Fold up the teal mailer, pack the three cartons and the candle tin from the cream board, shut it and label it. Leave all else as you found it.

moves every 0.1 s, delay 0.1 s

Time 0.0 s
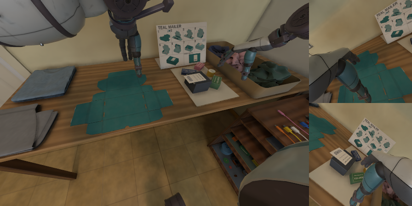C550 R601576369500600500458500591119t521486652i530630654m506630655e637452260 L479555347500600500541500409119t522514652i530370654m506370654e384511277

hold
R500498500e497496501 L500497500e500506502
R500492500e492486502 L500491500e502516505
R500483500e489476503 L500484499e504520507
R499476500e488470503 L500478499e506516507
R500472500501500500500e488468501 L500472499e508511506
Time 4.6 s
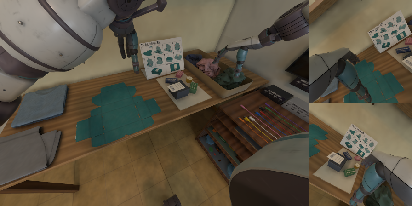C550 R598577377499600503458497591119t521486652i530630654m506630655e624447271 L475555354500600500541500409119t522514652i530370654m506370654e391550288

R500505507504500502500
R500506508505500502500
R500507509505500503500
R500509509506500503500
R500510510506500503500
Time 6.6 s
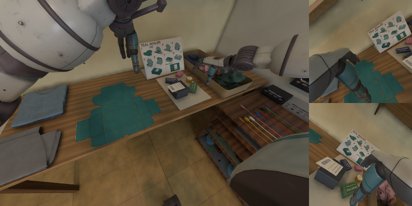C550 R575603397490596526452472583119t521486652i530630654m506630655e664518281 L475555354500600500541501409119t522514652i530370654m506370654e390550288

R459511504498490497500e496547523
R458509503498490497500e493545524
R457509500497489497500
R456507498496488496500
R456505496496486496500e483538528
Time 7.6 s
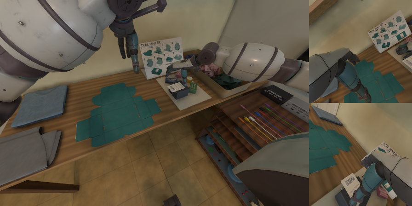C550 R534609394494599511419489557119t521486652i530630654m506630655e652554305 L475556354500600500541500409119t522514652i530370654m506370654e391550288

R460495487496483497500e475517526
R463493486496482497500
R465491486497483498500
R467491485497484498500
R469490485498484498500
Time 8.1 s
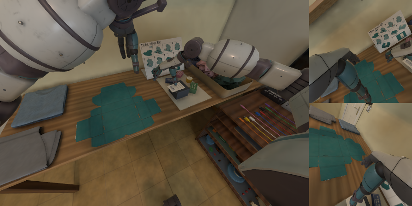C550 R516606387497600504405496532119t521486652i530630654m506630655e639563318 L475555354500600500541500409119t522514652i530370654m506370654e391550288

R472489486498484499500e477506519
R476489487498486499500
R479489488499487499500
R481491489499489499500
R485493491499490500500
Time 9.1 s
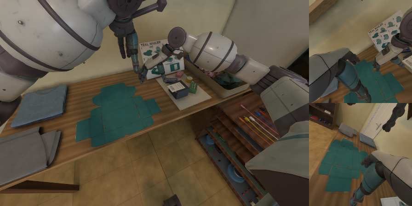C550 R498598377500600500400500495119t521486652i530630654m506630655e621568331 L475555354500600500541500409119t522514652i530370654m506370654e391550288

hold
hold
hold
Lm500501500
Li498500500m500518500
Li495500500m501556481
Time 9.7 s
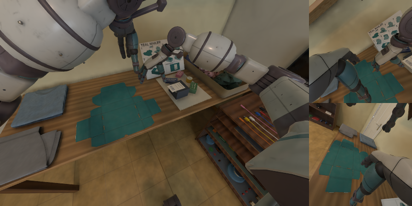C550 R498598376500600500400500495119t521486652i530630654m506630655e621568331 L475555354500600500541500409119t522514652i530370654m506374655e391550288

Li493500499m502567457
Li494500499m502552443
Lm502522458
hold
Lm500501494
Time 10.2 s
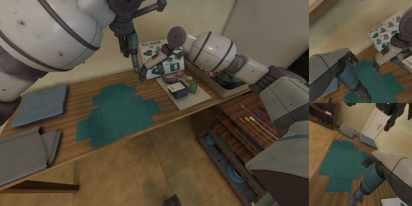C550 R498598376500600500400500495119t521486652i530630654m506630655e621568331 L475555354500600500541500409085t522514652i522371653m508446595e391550288

Lm500500498
hold
Ri498500500m500488500
Ri495500500m500459491
Ri493500499m501434465
Ri494500499m502441445
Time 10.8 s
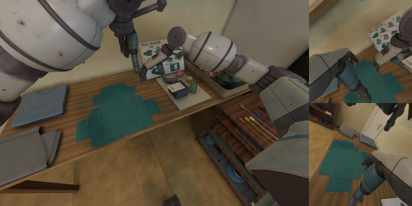C550 R498598376500600500400500495109t521486652i527629653m506602650e621568331 L475555354500600500541500409085t522514652i522371653m508446593e391550288

Rm499469454
Ri497502499m501489473
Ri499501500m502498490
Rm501499495
R500501501t500501500i499491502 L499501500500501500500t500499500i500509502
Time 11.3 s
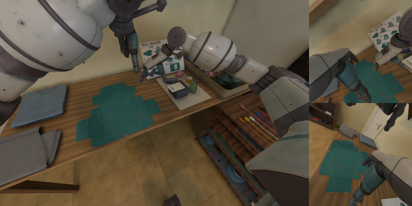C550 R498598376500600500400500495086t521486652i522630653m508555595e621568331 L475555354500600500541500409085t522514652i522371653m508446593e391550288

R496504505500499500500t500504501i499488502e496499503 L489509503500505500500t500495501i500512502e482494487
R491509510500497501500t500508501i500490501 L476519507501511500500t500492501i500514501e464488473
R487511513500496501500t500510501i500492500 L466525510501514499500t500490501i500511500e454488463
R486513514500497501500t500511500i500492500 L464527510501515498500t499490500i499510500e458503462
R487511515500497501500t500510500i500490500 L466526509501515498500t499490500i499510499
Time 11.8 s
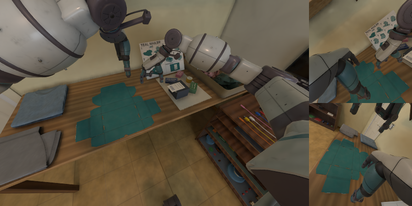C550 R494602381499600499400499490066t522498653i521614655m508555593e616570334 L465564358500600501525501403064t522502653i522389654m508446593e376547276

R488512515500497501500t500510500i500489499 L468527509501516499500t500490500i500511493
R488512515500497501500t499511500i500489493 L468527510502516499500t500489500i502511488e478531469
R488512514500497501500t500510497i501490488 L467527510502515499500t501490497i503510484
R487512514500497501500t501511491i503491484 L466527509501515498500t501489491i503509488
R488512514501497501500t503511484i503491487 L466527509501515499500t502489484i501505493
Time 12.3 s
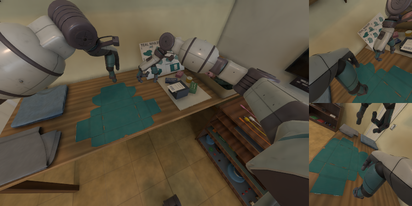C550 R488607388497600499401497486043t522513652i522597645m508555593e609573337 L450576362501600503501503400041t522488652i524407639m508446593e367557264

R488512514501497501500t502509483i502492493 L467527510501515499500t502490483i501503497
R488512514500497501500t501507489i501497498 L468527510502515499500t501491488i500503499
R487512514500496501500t500505495i500497500 L467526510502515499500t500496495
R487512514500496501500 L467526510501515499500t500498499
R487512514 L467526510501515499500t500499500
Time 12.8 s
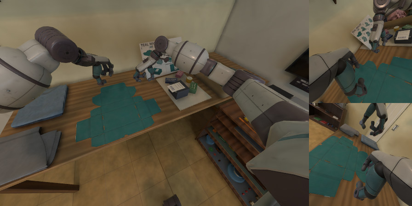C550 R481614395495600498402495479025t524526634i525588635m508555593e597578341 L432590368503600504472504404024t524474633i525412635m508446593e359567250

R488512514500497501500t500501500 L468527510501515499500t500498500
R488512514501497501500t500503500e481501506 L468527509501515499500i500501500e496509489
R488512514501497501500t500502499i500498499m500499499 L468526510501515499500t501496499i501504499m500500498e498508492
R488511514500497501500t500502500i500500499 L467526510501515499500t500499500i500501500m500500499e500509495
R487512514500496501500 L467527510501515499500i500499500m500500501
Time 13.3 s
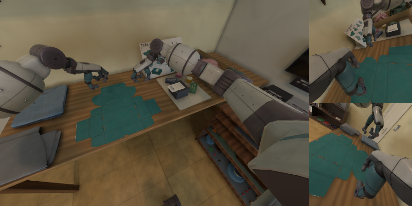C550 R475620402494600497404493474021t524529633i525586635m508554593e587580344 L416603373505600504448506415019t524470633i526415634m508446592e358571246

R487511515500497501500i500501500 L467526510501515499500m500500501
R488512515500497500500m500500501 L468526509501515499500
R488512514500497500500 L468526509501515500500
R488512514501497501500 L468526510501515500500
R487512514501497501500 L468526510501515500500
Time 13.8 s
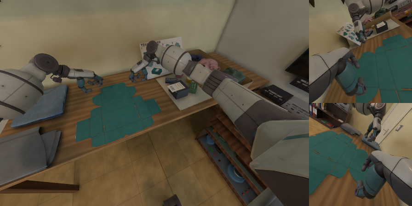C550 R468626410492600497406492468020t524530633i525587635m508554593e574581346 L400616377508600504428509432021t524471633i525413635m508446593e362577249

R488512514500497501500 L469526510501515500500
R487511514500497501500 L468526511501515500500
R488511514501497501500 L467526511501515500500
R487511514501497501500 L468526511501515501500
R489512513500497500500 L469524510501514501500
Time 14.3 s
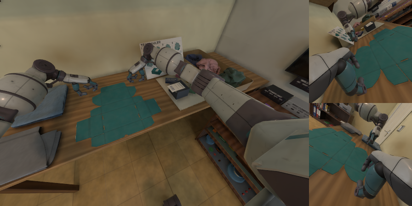C550 R463631416491599496408490463021t524530633i525587635m508554593e563581347 L385628382510599504414511451021t524471633i525413635m508446593e370578259

R492508509500498500500 L480516507500510501500
L491506503
hold
hold
hold
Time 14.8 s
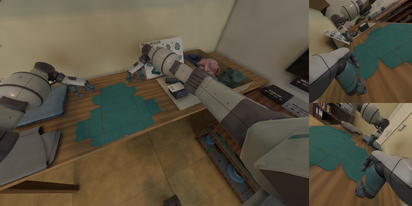C550 R460633419490599496409489461021t524530633i525587635m508554593e554580348 L378634384510599504408511461021t524471633i525413635m508446593e378575271

hold
hold
R499501502 L500500501
hold
L500500500
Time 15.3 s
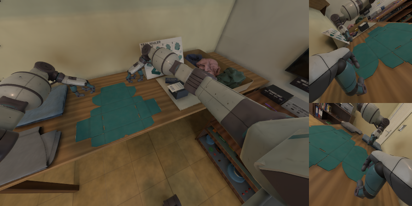C550 R460634419490599496408489461021t524530633i525587635m508554593e554580348 L378634384510599504409510461021t524471633i525413635m508446593e378575271

hold
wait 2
R500514499 L503514501
R500528498e496508497 L506527501e506509502
R499536497e495511496 L507535501e508511503
R499529499e495509496 L505530501e508509502
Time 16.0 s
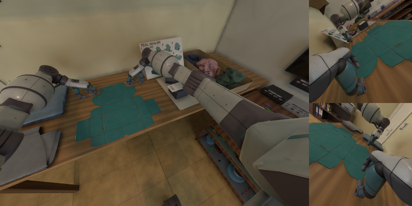C550 R460641419491599496408490461021t524530633i525587635m508554593e553581347 L380640385510599504409510461021t524471633i525413635m508446593e380577272

R498524498e494508496 L504525500
R499520498e494507497 L503520500
R500516499 L501515500
R500515500 L502517500t500500501
R499515500t501499501 L502517500i500500501
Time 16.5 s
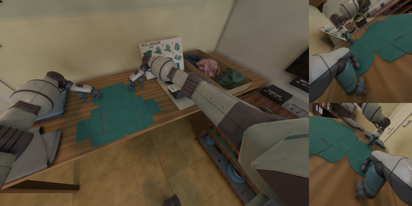C549 R459650420490599496408490461020t523531632i525587634m508554593e549585347 L380649386509600504409510461020t523470632i525413634m508446593e383580275

Ri500500501 Lt501501502
Rt502498502
Rt502498503 Lt502502503
Li500499502
R495511499498500502500t503497504 L505513502501500497500t502502504
R489506496497500506500i500500502 L511507505502500494500i500499503
R485504494497500507500 L515505507502500493500t502503504
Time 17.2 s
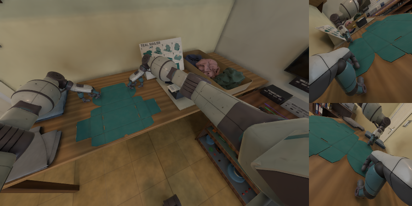C549 R458649419489599496409489461020t524530632i525587635m508554593e549586347 L381649386510599505409511461020t524470632i525413635m508446593e383581274

R486505495i499500500 L514506507
R490506496500500499500i500500499 L511506504500500500500i500500499
R493505497502500493500 L507506503497500506500
R495504498504500489500 L504505502495501510500
R495502499505500488500 L503503502494501512500t500500501i500500499
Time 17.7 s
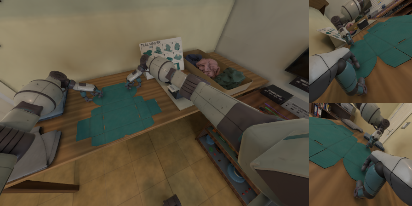C549 R454648417492600497408491461023t525527635i525587635m508554593e548585346 L386648388508600503409509460023t525473635i525413636m508446593e384580274

R496499499505500487500t500501500 L503500501495500513500
R497497499505500486500t500502500 L503498501495500514500t499498500
R497496499505500487500t499503499 L503497501495500513500t499497499
R497495499505499489500t499502499 L503495501495500511500t499498498i499500501
R498493499t499501498 L502494501
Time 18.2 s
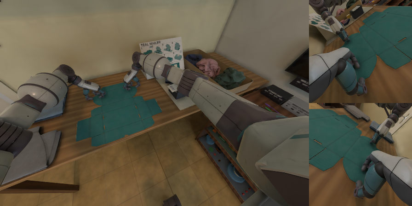C550 R454648416512599505409513461022t525528635i525587635m508554593e545580347 L387647387488599495409487461022t525472635i525413634m508446593e384577275

R497491499500500501500e503494502 L502492501500500499500e498494500
R499493499498501505500 L502493500502500495500
hold
R500500500
hold
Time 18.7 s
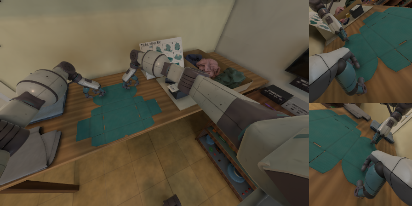C550 R453644416513599506409514461021t525529633i525587635m508554593e545578348 L388644388487599494409486461021t524471634i525413635m508446593e383575275

hold
hold
L500500500
R501500499
R501500498 L500500499
hold
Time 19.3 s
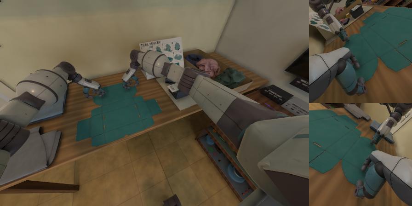C550 R453644415513599506409514461021t524529633i525587635m508554593e546578348 L388644388487599494409486461021t524471634i525413635m508446593e383575275

hold
L500500500
hold
R501500501499500501500 L499500500500500498500
R507500503497500508500 L494501498503500492500
R515501505494500514500 L489502496506500486500
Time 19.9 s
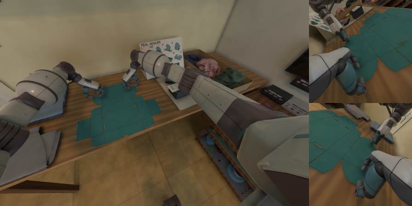C550 R453644415512599505409513461021t524529633i525587635m508554593e546578348 L388644387489599495409488461021t524471634i525413635m508446593e383575275

R520504507493501518500 L486504494508500483500
R517506507493501517500 L488505495508501483500
R511513505494500513500 L492513496505501487500
R503517501496500508500 L498517499503500492500
R495514498498500504500 L505514502501500496500
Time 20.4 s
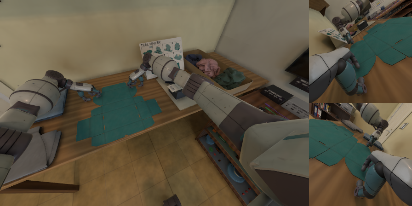C550 R459647418486599494409485462021t524529633i525587635m508554593e553585346 L384647386514599506409515462021t524471634i525413635m508446593e382581272

R491507496 L509507504
R489506495 L512507505
R492506497 L509507505
R493505498 L506507503
R493505498500500499500t500500502 L506506503500500500500
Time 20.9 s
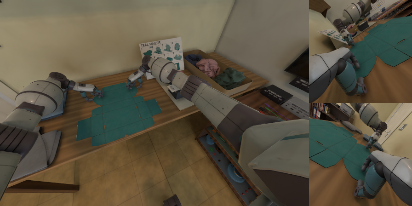C549 R456649417485599494409483462021t524529632i525587635m508554593e550588345 L387648388515599506409517462022t524472633i525413635m508446593e385582275

R493504498502500495500 L506505503498500505500
R493503498504500490500 L506504503496500509500t501498501
R494502498505499488500e496487505 L506502503494500512500e497490502
R494500498505499487500 L506500503494500513500
R495497499506500487500t499504499 L506498502494501514500t500496499
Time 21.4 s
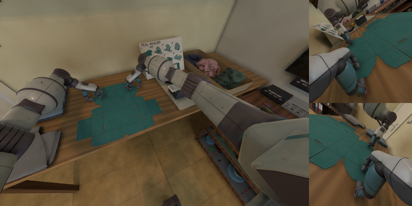C550 R455649416498600499408498461023t525527635i525587635m508554593e550585346 L387648388502600500408502461023t524474635i525414635m508446593e384581274

R495496498506500487500 L505497502495501513500i500499501
R496497499504500491500t499505497 L504498502497500509500t500494498i500498501
R497499499t499506497 Lt500494497
Ri499501501 Lt500493497
Rt499507496
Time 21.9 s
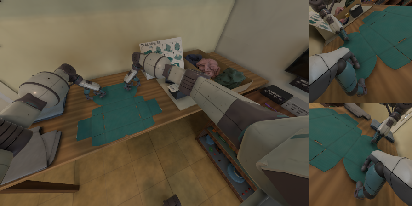C550 R455647416513599505408514462024t524526635i525587634m508554593e547580348 L388647388488599495409487461024t525474635i526414634m508446593e384577275

Rt500508496 Lt500492497i499498502
R496499499501499498500i500501502 L503500502499500502500t500492496
R495497498502499494500t500508496 L504498502497500506500t500491496
R494495498t500506497i500500501 L505495503t500491496i499498502
R494493498500500501500t500505498i500498499m500500498 L506493503500501499500t500491496
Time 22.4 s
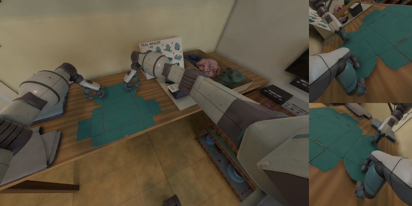C550 R455646416517598507409518462023t524527634i525588636m508554593e546579348 L388646388484598493409482462023t524473634i525413635m508446593e384576276

R494493498499500505500t500503499i500499499m500501500 L506493503502501495500t499491496
Lt499490495i500500499
Rt500505498i500501500m500500501 Li500501499
hold
Rt500507497 Lt500490496
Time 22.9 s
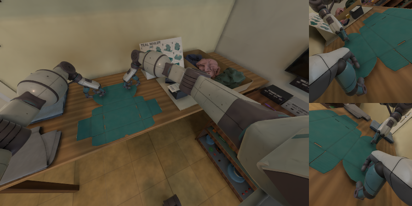C550 R454644416513599506409514462025t524525635i525587635m508554593e547579348 L388644388488599494409486462022t524472633i525412636m508446593e383575276

R496499498499500501500t500508496 L505500502500500499500
R494494497496500507500 L507495503503500493500
R492489497494500514500t500509496 L509489503506500487500
R490487496493499516500 L511487504507500484500t500490497
R488487495494501515500t500510496 L513488506506499485500
R485491496496507509500t500510496 L514492509504493491500e494506492
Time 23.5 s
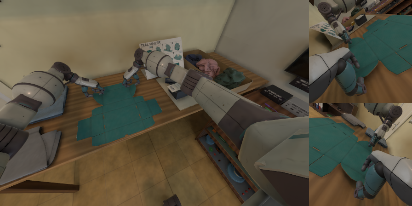C549 R452639415496600498408496461023t524527633i525587635m508554593e550582347 L390639389504600502408505461020t523470631i525412636m508446593e381578273

R483495497499515504500e517507499 L514495510501486496500t501493499
R481497498500519501500e519505499 L515497511500482499500
R482499498500520501500t500504501 L514499512500480499500t500498502
R483501499499520503500t500501502 L514501512502480499500t500501503
R484503498499519504500t500499503 L513504511503480498500t500503505
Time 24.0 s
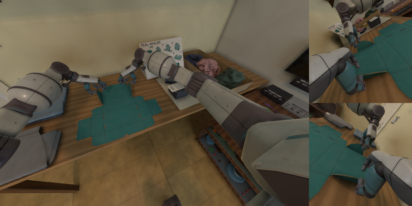C549 R445634414490600499402490484015t524535629i525587635m508554593e557583347 L396634393508599506420510441013t525463629i525412636m508446593e376580267

R484507498500519503500t499497504 L514509510502481498500t500504505
R483511498501520502500t499496504 L514513511501480498500t499506506
R483516499501520501500t499494505 L513518511501480499500t499508506
R487521500500520501500t498493505 L510523509501480500500t497510506e495506490
R491523502500520501500t499493504 L505524507501480500500t498509504
